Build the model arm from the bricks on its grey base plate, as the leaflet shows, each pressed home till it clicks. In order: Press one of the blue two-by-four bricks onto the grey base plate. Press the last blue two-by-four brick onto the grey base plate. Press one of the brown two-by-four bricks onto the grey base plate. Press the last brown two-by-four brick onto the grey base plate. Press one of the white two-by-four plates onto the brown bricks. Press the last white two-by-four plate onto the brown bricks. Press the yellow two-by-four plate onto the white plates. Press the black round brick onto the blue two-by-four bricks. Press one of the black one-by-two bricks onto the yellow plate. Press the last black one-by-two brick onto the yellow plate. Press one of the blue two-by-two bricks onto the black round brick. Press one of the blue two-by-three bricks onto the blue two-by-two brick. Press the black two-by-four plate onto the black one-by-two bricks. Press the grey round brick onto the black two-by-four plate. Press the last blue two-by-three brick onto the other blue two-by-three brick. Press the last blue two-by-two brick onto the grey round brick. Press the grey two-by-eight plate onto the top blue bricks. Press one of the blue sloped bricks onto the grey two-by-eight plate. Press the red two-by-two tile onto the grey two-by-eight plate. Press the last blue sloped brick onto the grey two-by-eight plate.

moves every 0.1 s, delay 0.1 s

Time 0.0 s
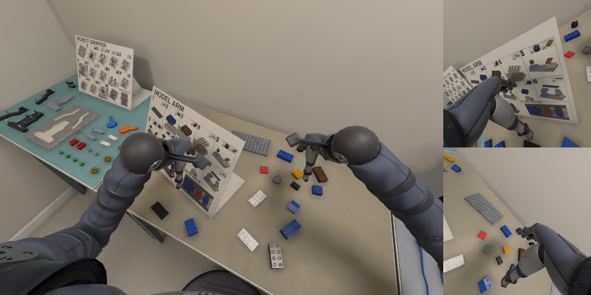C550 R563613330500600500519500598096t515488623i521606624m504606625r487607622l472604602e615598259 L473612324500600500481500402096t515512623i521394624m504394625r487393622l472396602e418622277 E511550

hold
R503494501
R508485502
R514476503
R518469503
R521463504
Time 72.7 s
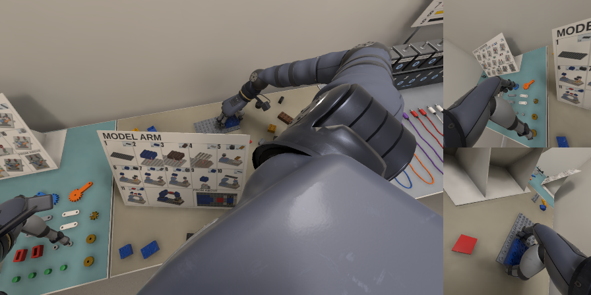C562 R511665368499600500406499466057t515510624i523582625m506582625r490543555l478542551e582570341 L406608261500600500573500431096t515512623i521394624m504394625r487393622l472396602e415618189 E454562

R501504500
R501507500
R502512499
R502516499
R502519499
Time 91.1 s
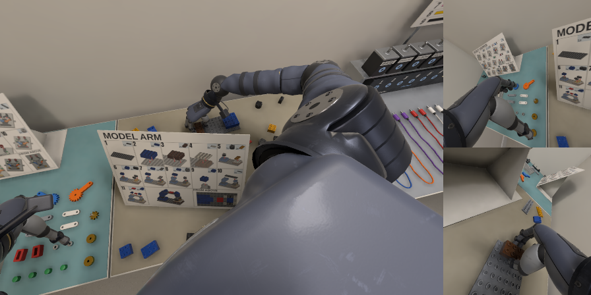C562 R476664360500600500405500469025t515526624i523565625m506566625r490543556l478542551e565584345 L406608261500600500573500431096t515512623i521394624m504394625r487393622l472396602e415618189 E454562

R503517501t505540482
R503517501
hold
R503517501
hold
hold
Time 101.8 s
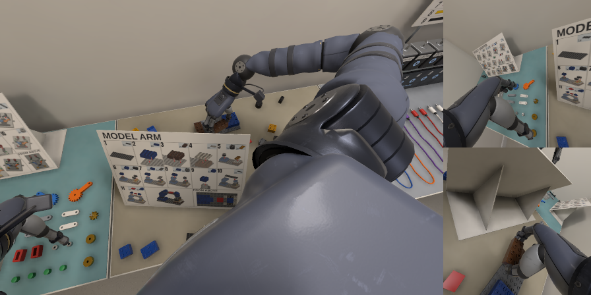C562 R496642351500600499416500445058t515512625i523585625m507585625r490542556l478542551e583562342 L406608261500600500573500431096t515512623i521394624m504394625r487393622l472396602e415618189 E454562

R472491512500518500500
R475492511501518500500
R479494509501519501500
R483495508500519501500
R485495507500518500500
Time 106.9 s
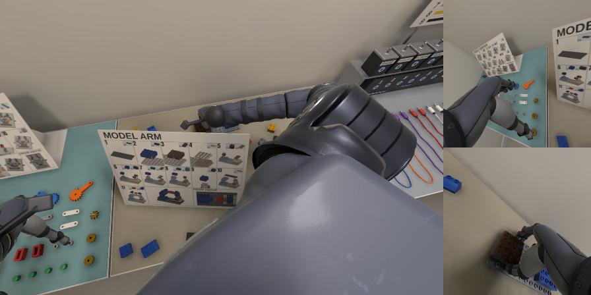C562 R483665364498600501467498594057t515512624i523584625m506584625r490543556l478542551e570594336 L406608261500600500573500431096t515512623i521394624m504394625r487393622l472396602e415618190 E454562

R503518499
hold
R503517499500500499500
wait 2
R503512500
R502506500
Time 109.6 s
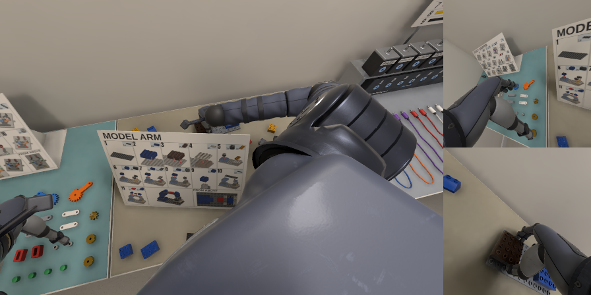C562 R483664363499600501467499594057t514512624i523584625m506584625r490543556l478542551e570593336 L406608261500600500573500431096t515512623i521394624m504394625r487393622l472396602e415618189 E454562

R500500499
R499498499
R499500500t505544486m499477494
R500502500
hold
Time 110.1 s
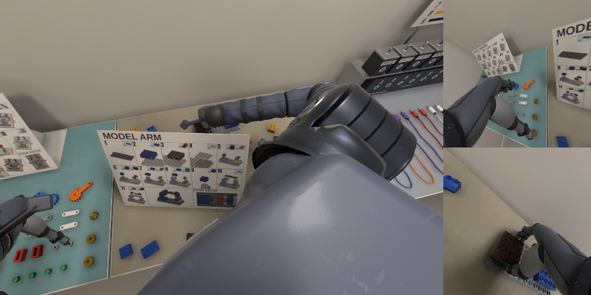C562 R483664363499600501467499594057t515512624i523584625m506584625r490543556l478542551e570593336 L406608261500600500573500431096t515512623i521394624m504394625r487393622l472396602e415618189 E454562

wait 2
R500500500
hold
R499499500t503534492i499483498m500482496
Rt501512499i500494500m500494499
Rt500499500i500501500m500501500
Rt500498500i500502500m500502500
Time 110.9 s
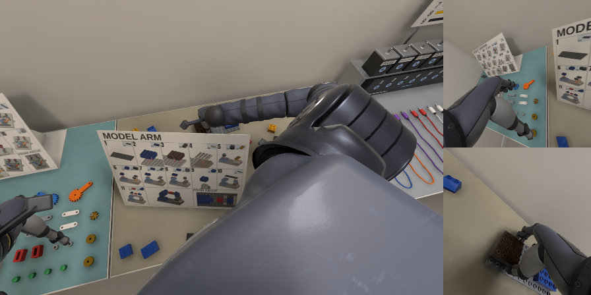C562 R483664363499600501467499594058t515511624i523585625m506585625r490543556l478542551e570593336 L406608261500600500573500431096t515512623i521394624m504394625r487393622l472396602e415618189 E454562

Rt500498500i500503500m500503500
Rt500497499i500504500m500504500
Rt500490499i500508500m500507500r500498503l500498504
Rt500494500i500504500m500504500r501497504l500499503
Rt500497501i501500500m500499500r500498506l501498506
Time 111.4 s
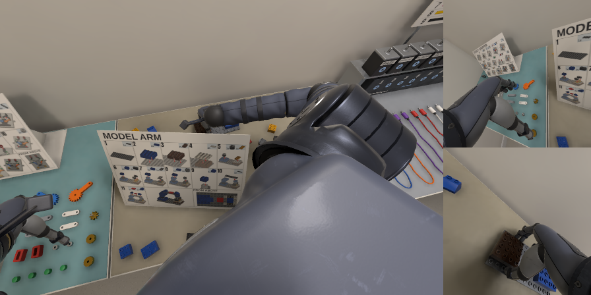C562 R483664363499600501467499594073t515503624i523592626m506591625r490542558l478540553e570593336 L406608261500600500573500431096t515512623i521394624m504394625r487393622l472396602e415618189 E454562

Rt500502501i500496500l501499504
Rt500502500i500497500l500500503
Rr500500502l500500502
R500499500t500501500r500500502
R500494500r500500502
R500488500r500500502l501500501
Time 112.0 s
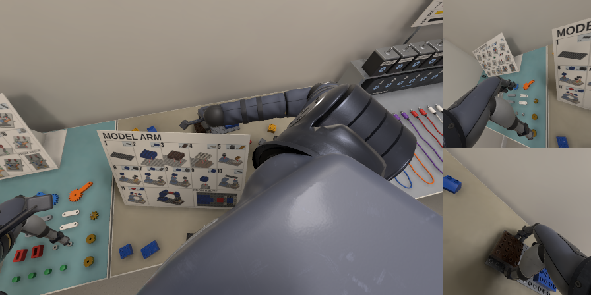C562 R483664363499600501467499594070t515504624i523589625m506589625r490540564l478539558e570593336 L406608261500600500573500431096t515512623i521394624m504394625r487393622l472396602e415618189 E454562

R500487500
R500490500
R500494499
hold
hold
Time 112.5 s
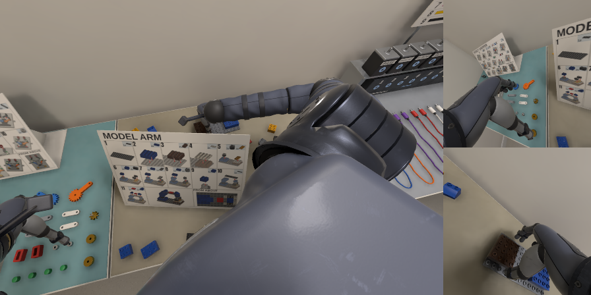C562 R483659363499600501467499594070t515504625i523589625m506589625r490540566l479539559e571591337 L406608261500600500573500431096t515512623i521394624m504394625r487393622l472396602e415618189 E454562

Rt500503500i500496500m500496500
Rt500511500i500489500m500488500
Rt500511500i500489500m500488500
Rt500510500i500489500m500488500
Rt500510500i500495500m500495500
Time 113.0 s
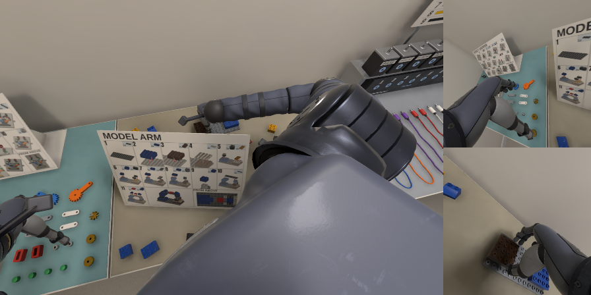C562 R483659363499600501467499594049t515514625i523579626m506578625r490540566l479539559e571591337 L406608261500600500573500431096t515512623i521394624m504394625r487393622l472396602e415618189 E454562

Ri500495500m500495500
Rt500503500i500495500m500497500
Rt500502499i500497499
Rt501514497i500492499m500492498r500500498l500500499
Rt500506499i500497500m500497499r501500500l500499500
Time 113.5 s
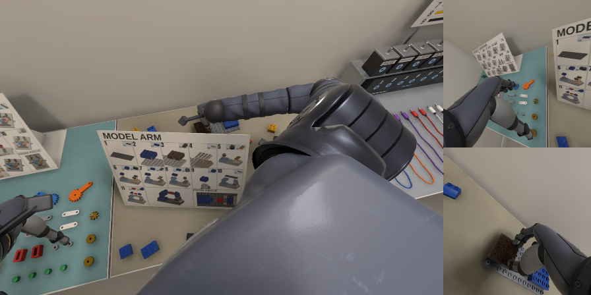C562 R483659363499600501467499594033t515522624i523571625m506571625r490540566l479539559e571591337 L406608261500600500573500431096t515512623i521394624m504394625r487393622l472396602e415618189 E454562

R500501500t501512497i499493499m500494498r500500498l500500498
R500503500t499493501i500503500m500504501r500500501l500500501
R500505500
R501507500t499491502i501505501
R501508499r500500501
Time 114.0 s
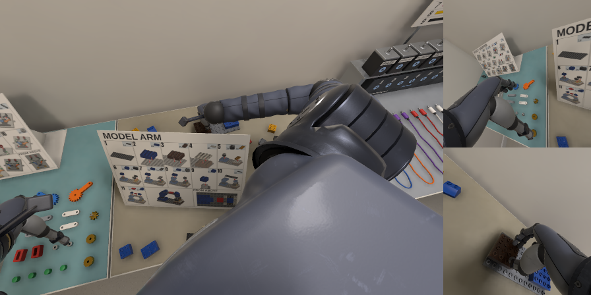C562 R483660363499600501467499594028t515526623i523569625m506570625r490540565l479539559e571592337 L406608261500600500573500431096t515512623i521394624m504394625r487393622l472396602e415618189 E454562

R502513499t500496501
R502518498i500502501
R503521498t501496501m501502501
R504523499t501495502
R504524499t502494502i501502501
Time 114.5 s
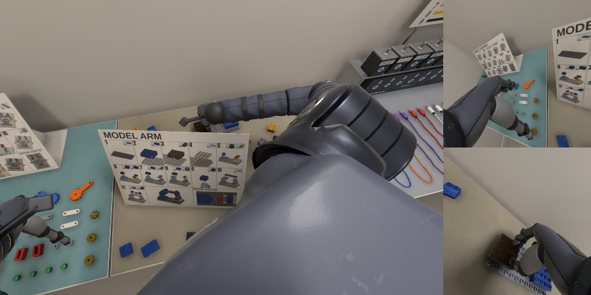C562 R482660364498600502467497594029t514526623i523570625m506570625r490540566l479539560e570592338 L405609261500600500573500431096t515512623i521394624m504394625r487393622l472396602e415618190 E454562

Rm500502501
Rt503493502i501503500
hold
R504523499t502498502i501497500m500497501
R503517499t502500502m500496501
R502511499t502501501
R502507499t501503500i500495500m500495500
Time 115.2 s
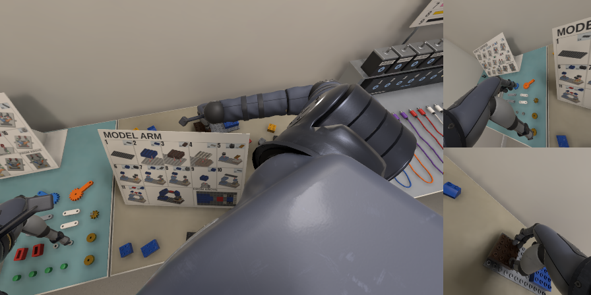C562 R483660364499600502467498594028t514526624i524569625m506569625r490540566l479539560e570592338 L406609261500600500573500431096t515512623i521394624m504394625r487393622l472396602e415618190 E454562

R501503500t502496500i499503500m500504499
R501502500t502496500m500505500
R501501499t502495500i499505500
Rt502495500i500504500
hold
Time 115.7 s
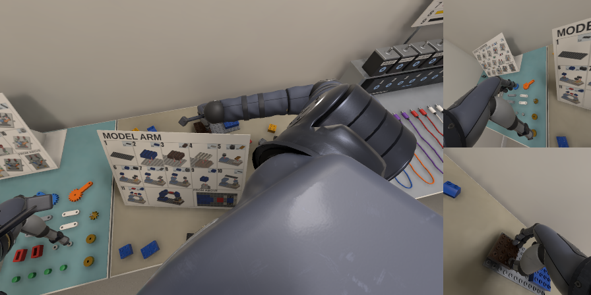C562 R483660363499600501467499594031t515523624i523570625m506570625r490540566l479539560e571592337 L406608261500600500573500431096t515512623i521394624m504394625r487393622l472396602e415618189 E454562

Rt499500500i500499500
Rt499502500
hold
R500496500
R500492500
R500490501
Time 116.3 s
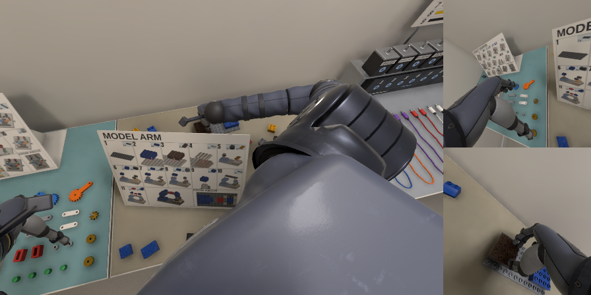C562 R483659363499600501467499594033t515523624i523571625m506571625r490540566l479539560e571592337 L406608261500600500573500431096t515512623i521394624m504394625r487393622l472396602e415618189 E454562

R500491500
hold
R500498500
hold
hold
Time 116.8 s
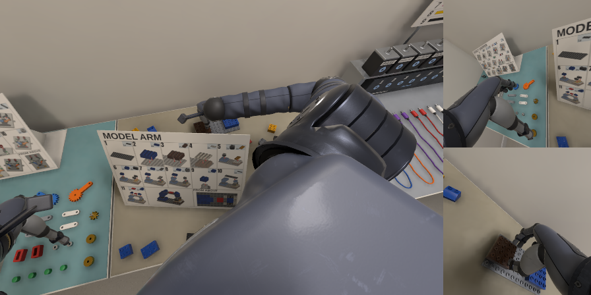C562 R483656363499600501467499594033t515523624i523571625m506571626r490540566l479539560e571590337 L406608261500600500573500431096t515512623i521394624m504394625r487393622l472396602e415618189 E454562

hold
Rt500496501i500505501m499496498
Rt500486502i498517502m499483486
Rt500474501i494527500m499473467
Rt500471498i493526498m500478458
Rt500478497i494518496m501490469
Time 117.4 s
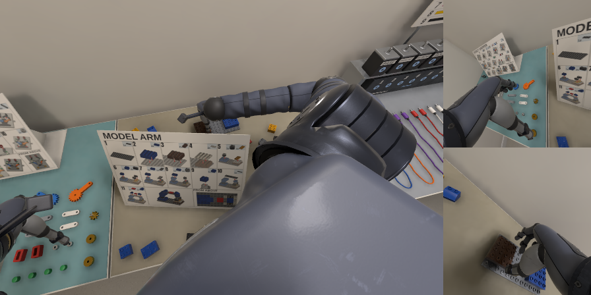C562 R483656363499600501467499594051t515504626i520593627m505548601r490540566l479539560e571590337 L406608261500600500573500431096t515512623i521394624m504394625r487393622l472396602e415618189 E454562

Rm501500483
Rt500496499m501500493
Rm500500496
R501500500t500504501i499496500
R510497501500497500500t500512501i500489500m500500499e509486504
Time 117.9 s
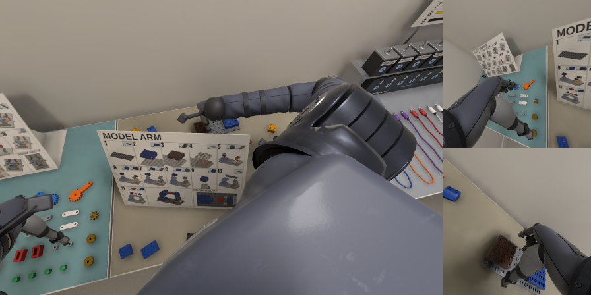C562 R483656363499600501467499594069t515488623i515601625m506543575r490540566l479539560e571590337 L406608261500600500573500431096t515512623i521394624m504394625r487393622l472396602e415618189 E454562

R521494503500494500500t500515500
R534496505500491500500t500513497i500494498
R544501505500488500500t500511492i500492488
R550504504500486500500t501512483i501488482
R551505501500485500500t501510486i501490485
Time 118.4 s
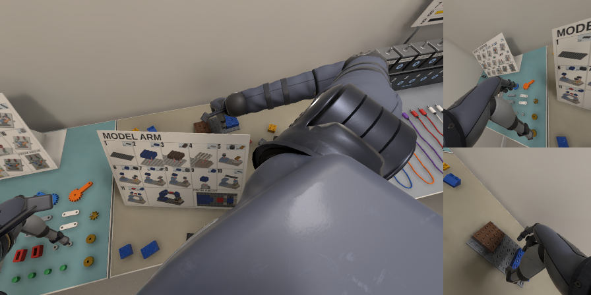C562 R500655365499600501452499588039t515508619i515583619m506543575r490540566l479539560e583574338 L406608261500600500573500431096t515512623i521394624m504394625r487393622l472396602e415618189 E454562

R550506494500485500500t500511490i501491492
R548507485500484500500t500510497i501490499
R542509472499484500500t501506499i501495500
R536509462499485500500i501495500
R528508456499486500500i500497500
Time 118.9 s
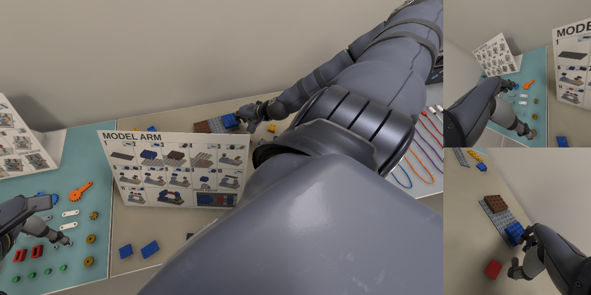C562 R525659356499600501429499570018t517523607i517570608m506543575r490540566l479539560e590547339 L406608261500600500573500431096t515512623i521394624m504394625r487393622l472396602e415618189 E454562

R521507453500486500500
R516505453500485500500t500503500
R514503454500483500500t500502500
R510500460500482500500t500504499i501495498m500500498r500500499l500500499
R507498466500482499500t500502500i500499500m500500499r499500500l501500500
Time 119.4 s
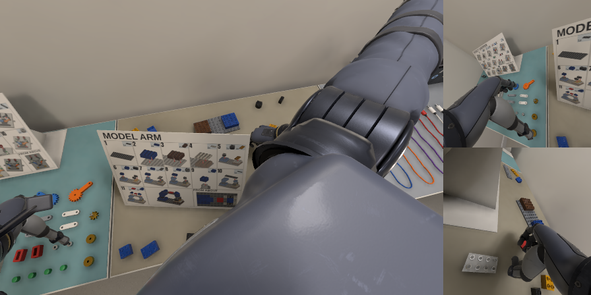C562 R536661331499600501411499546014t517525606i517567608m506543575r490540566l479539560e590543338 L406608261500600500573500431096t515512623i521394624m504394625r487393622l472396602e415618189 E454562

R504498472499483499500t500504499i501496499r500500499l500500499
R503500477499485500500t500501500i500502500m500500501r500500501l500500501
R502503483500489500500i500502500
R501507488500492500500
R501505494
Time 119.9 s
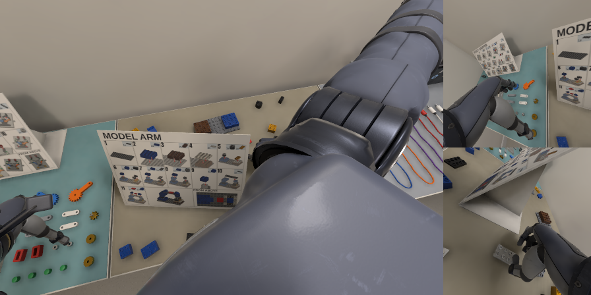C562 R538662318500600501402500521011t517528606i518566607m506543574r490540566l478539560e590543338 L406608261500600500573500431096t515512623i521394624m504394625r487393622l472396602e415618189 E454562

hold
R500500500
hold
R500501500
R502505500
R503510500
R503514500
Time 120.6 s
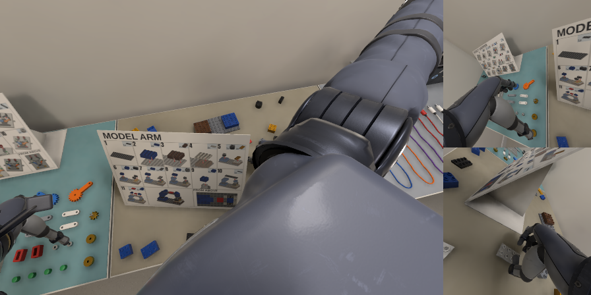C562 R538663317500600500402500519012t517528606i518566607m506543574r490540567l478539560e591545338 L406608261500600500573500431096t515512623i521394624m504394625r487393622l472396602e415618189 E454562

R502516500
R500513500
R500509500
R500504500500500500500
hold
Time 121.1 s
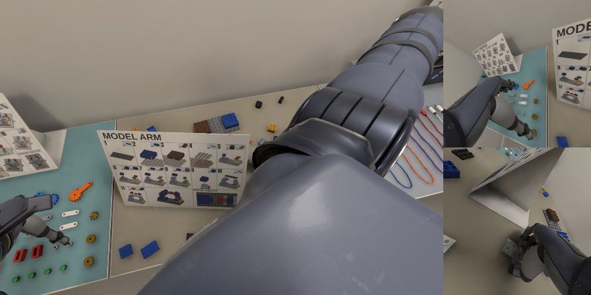C562 R539670317500600500402500519011t517528606i518566607m506543574r490540567l478539560e592552337 L406608261500600500573500431096t515512623i521394624m504394625r487393622l472396602e415618189 E454562

Rt500504500i500496501
hold
R501502500
Rt500498500i500496501
Rt501500500i500499500r500500499l501500499
Rt501504498i501496498m500500498r500500497l501500497
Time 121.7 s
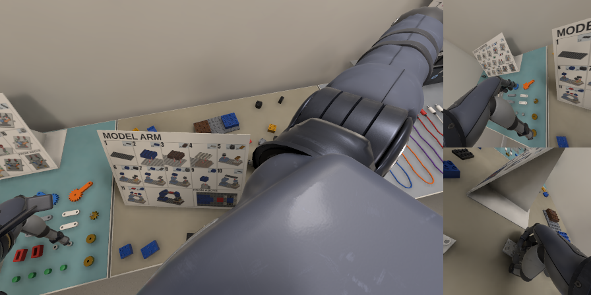C562 R539670317500600500402500519008t517529606i518563607m506543574r490540567l478539560e592552337 L406608261500600500573500431096t515512623i521394624m504394625r487393622l472396602e415618189 E454562

Rt501509497i501494497m500500497
Rt501509497i501493497m500500497r500500497l501500497
Ri501492497m500500497r500500497l501500497
Rm500500497r500500497
Rm500500497r500500497l500500498
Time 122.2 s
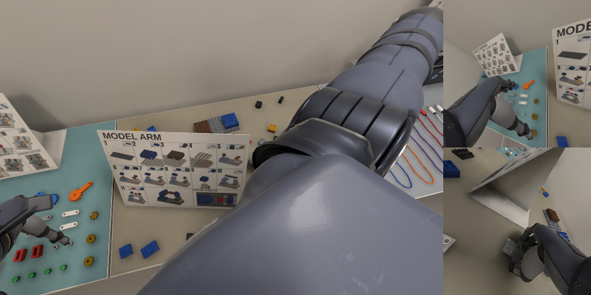C562 R539670317500600500402500519007t517530606i518563607m506543571r490540563l479539556e592552337 L406608261500600500573500431096t515512623i521394624m504394625r487393622l472396602e415618189 E454562

Rt501508497i502491497m500500497r500500497l500500498
hold
R500496500m500500497r500501497l500501498
R500486499
R499477505500502500500
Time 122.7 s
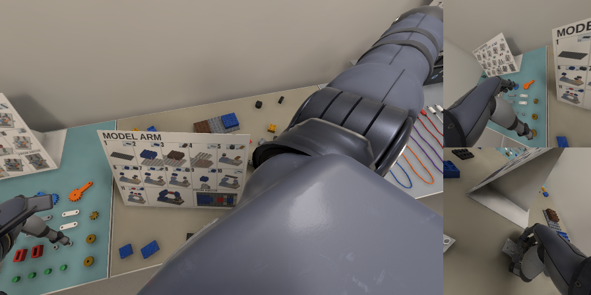C562 R539670317500600500402500519007t518530607i519562607m507543566r490540558l479540553e592551337 L406608261500600500573500431096t515512623i521394624m504394625r487393622l472396602e415618189 E454562

R498473514500506500500m500501498r500501499l500501499
R495476525500510500500
R494485535500514500500
R493491541500517500500m500501499r499501499l500501499
R493494543500518500500
